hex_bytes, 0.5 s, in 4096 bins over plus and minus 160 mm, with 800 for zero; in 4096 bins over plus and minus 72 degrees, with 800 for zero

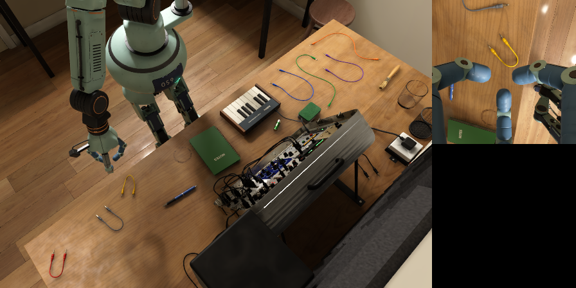R -362 933 471, -3 97 -25, -28 23 93, 26, tips 0 -25 133, 16 9 132, -16 9 132. Base. Camera 1099, -2 87 50, 100 3 0

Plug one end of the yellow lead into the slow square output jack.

7027D3B1675C7A29B8F3380087D7BC7747B87A188C7B87A1800800800
